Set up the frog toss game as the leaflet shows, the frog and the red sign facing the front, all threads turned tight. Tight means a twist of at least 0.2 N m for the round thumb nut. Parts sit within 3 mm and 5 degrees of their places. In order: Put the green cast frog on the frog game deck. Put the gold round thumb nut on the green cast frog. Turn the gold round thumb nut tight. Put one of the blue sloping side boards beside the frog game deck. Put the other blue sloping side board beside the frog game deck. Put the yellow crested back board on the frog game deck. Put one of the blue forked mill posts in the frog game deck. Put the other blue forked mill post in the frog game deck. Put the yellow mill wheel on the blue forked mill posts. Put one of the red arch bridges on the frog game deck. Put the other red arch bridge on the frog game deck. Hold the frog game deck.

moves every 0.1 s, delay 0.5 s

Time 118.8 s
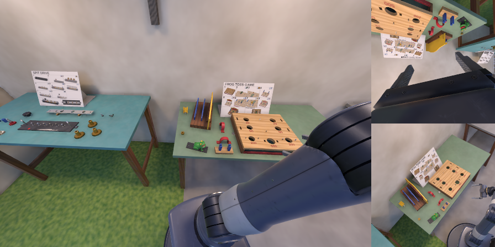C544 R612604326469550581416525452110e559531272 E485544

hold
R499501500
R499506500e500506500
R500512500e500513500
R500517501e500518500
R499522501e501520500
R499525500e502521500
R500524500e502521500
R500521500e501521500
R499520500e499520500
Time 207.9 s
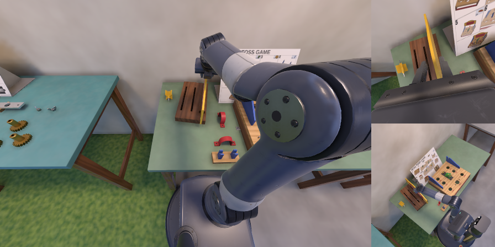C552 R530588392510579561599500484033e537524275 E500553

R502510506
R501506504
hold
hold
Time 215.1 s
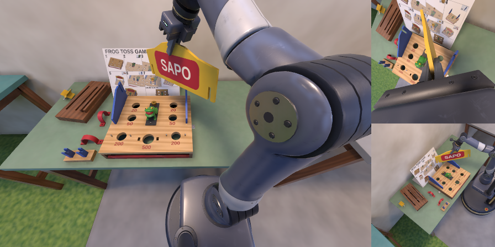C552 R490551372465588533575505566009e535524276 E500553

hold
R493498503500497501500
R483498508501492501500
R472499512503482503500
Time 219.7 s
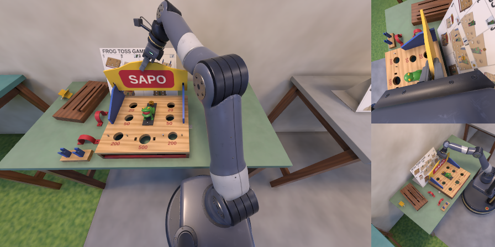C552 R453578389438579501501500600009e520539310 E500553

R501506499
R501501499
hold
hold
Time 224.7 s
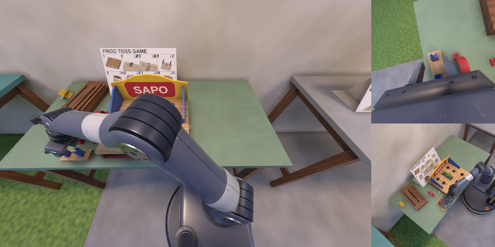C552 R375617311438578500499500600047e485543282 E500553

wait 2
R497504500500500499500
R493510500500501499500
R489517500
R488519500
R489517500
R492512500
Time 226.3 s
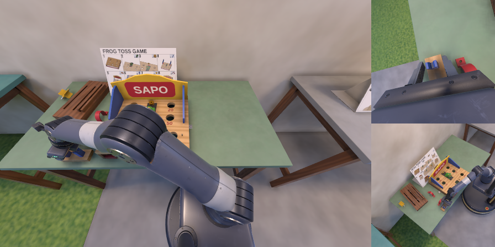C552 R367629311439579500500500600047e477551284 E500553

hold
hold
hold
hold
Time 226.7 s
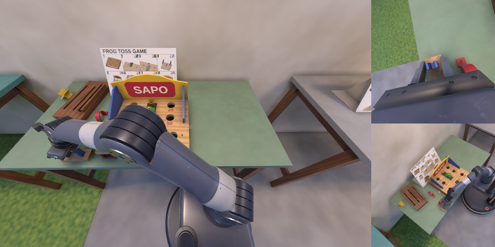C552 R367629311439579500500500600029e477551284 E500553

R501492500
R502483500
R504476500
R507472501
R517469503
R526467506
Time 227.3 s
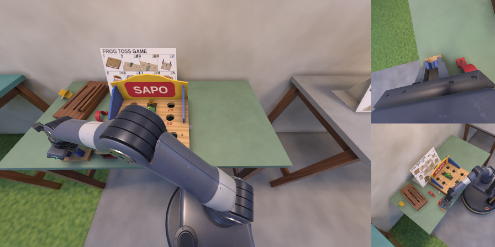C552 R367628311439579500500500600023e477551284 E500553

R531470507
R534475507
R541477509500501500500
R549479512
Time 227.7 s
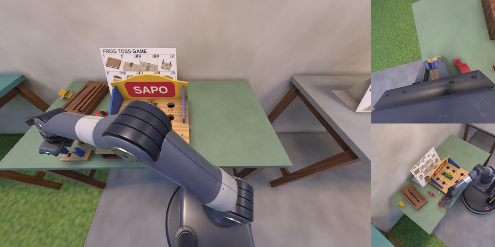C552 R371616312439579500500500600023e483546283 E500553

R555485512
R559493512
R560501511
R560507510
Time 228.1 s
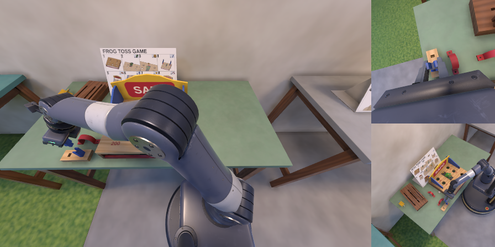C552 R386605315439579501501500600023e496536281 E500553

R556510509500501499500
R549511507
R541511505
R535510505
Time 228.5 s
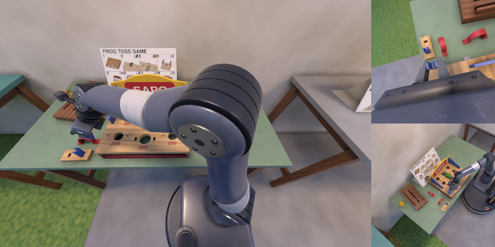C552 R411601320438579501501500600023e515527277 E500553

R529509504500500500500
R525508503
R517506502
R509504501
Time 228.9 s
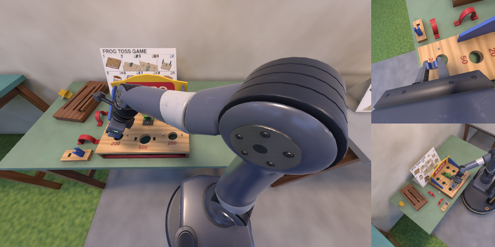C552 R432606322439579501502500600023e527524272 E500553

R504502500
hold
hold
hold
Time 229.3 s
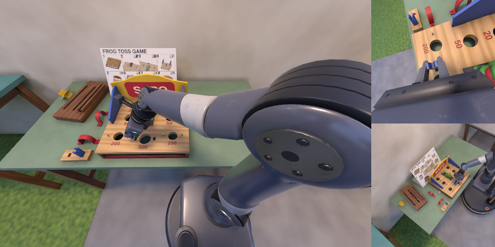C552 R443609323438579501502500600023e531524270 E500553

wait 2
R500503500
R500506500500500501500
R501506500
R501506500
R501508500
R501509500
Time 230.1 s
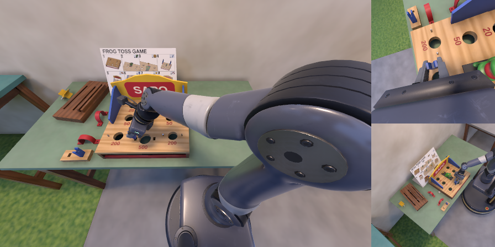C552 R444610323439579501502500600023e531524270 E500553

R501508500
R501506500
hold
hold
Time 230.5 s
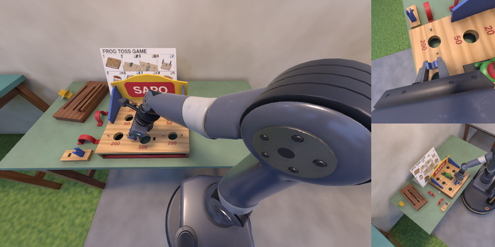C552 R443613323438578501502500600023e530524271 E500553

hold
hold
R501500500500501500515
hold
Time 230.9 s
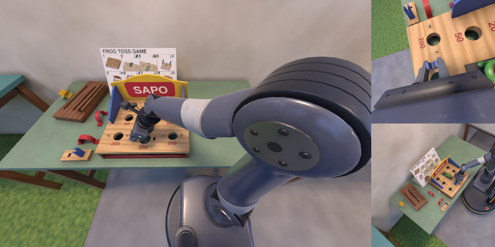C552 R444617323438578501502500600023e529524272 E500553

R501500500500500500500
hold
hold
hold
R505493500
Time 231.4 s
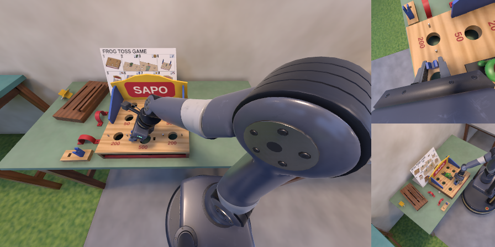C552 R444617323438578502503500600037e529524272 E500553

R510485500
R516477500
R521472500
R526471501500504500500
R531474503500509500500
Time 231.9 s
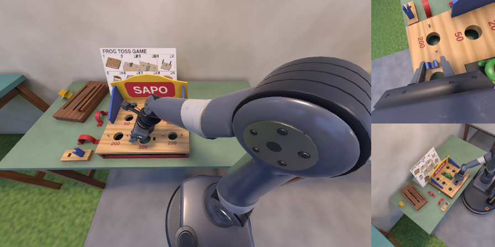C552 R444616323438579501503500600038e530524272 E500553

R542480506500514500500
R551487509500518500500
R552493508500520500500
R548498507500520499500
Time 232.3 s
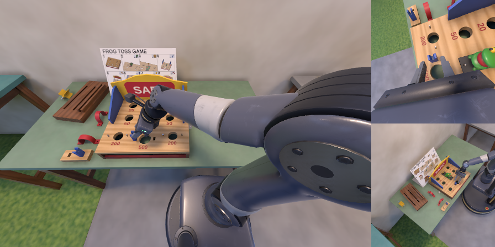C552 R453605323438578503505500600038e538523263 E500553

R539501506500516499500
R528501505499512499500
R515501503
R505500501500502500500
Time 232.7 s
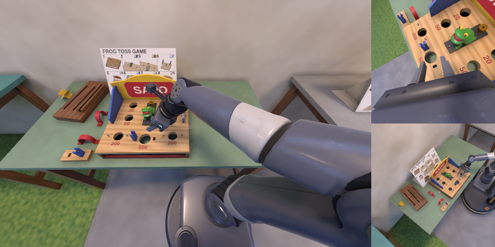C552 R473599326440578519530500595038e548525247 E500553

hold
hold
hold
hold
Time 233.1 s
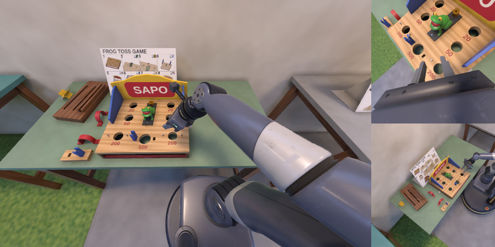C552 R485599328445579528546501589038e550527238 E500553

hold
R500501500
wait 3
B500501500
B499505500
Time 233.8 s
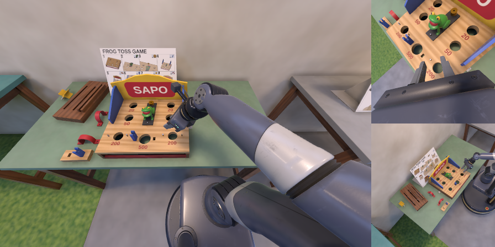C552 R485599328445579529547500588038e550527237 E500553

B498511500
B497518500
B496524500
B495529500
B494534500
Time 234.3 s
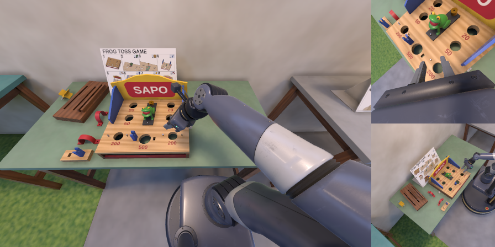C552 R485599327445578529547500588038e550527237 E500553

B493540499
B493545499
B492549500
R500500501 B491553500
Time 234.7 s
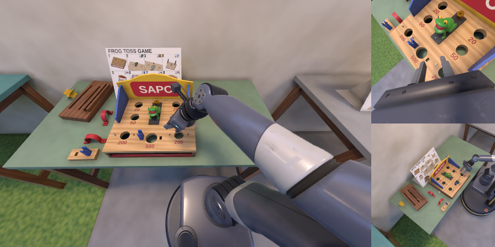C552 R485599327445578529547500588038e550527237 E500553

B490557499
B490561499
B489563500
B488566500
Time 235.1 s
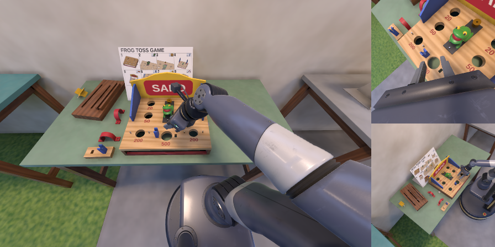C552 R485599327445578529547500588038e550527237 E500553

B488568499
B488571499
B488571500
B488571500
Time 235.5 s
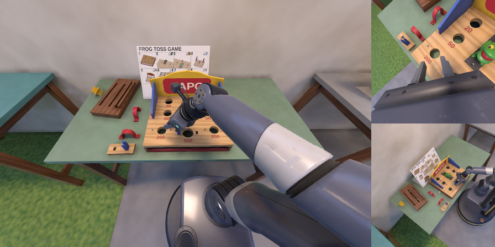C552 R485599328445579529547500588038e550527238 E500553

B488572499
B488571499
B488570500
B489568500
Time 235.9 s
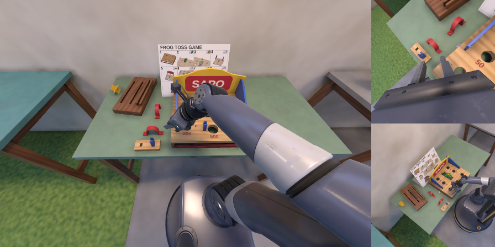C552 R485599328445579529547500588038e550527238 E500553

B489566499
B489565499
B489562500
B490559500
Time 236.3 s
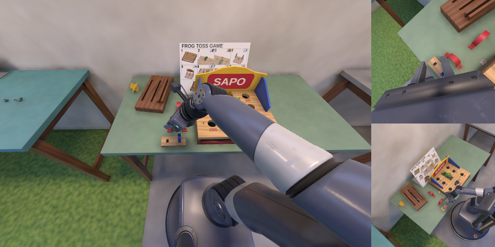C552 R485599328445579529547500588038e550527238 E500553

B491555499
B492550499
B492545500
B493541500
